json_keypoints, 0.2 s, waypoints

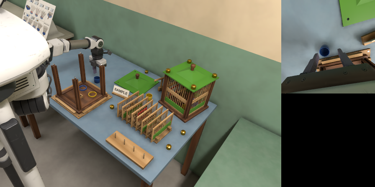R 810 316 70, 0 0 -100, -3 -100 0, 62. Base. Camera 13 -609 889, 63 46 -63, 63 -78 7
{"arm": {"points": [810.0, 316.2, 189.5, 811.6, 356.8, 69.5, 809.0, 275.2, 69.6]}, "base": [0.0, 0.0, 0.000]}

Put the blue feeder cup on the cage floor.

{"arm": {"points": [808.8, 323.9, 189.5, 809.2, 364.5, 69.5, 808.8, 282.9, 69.6]}, "base": [-0.1, 0.2, 0.000]}
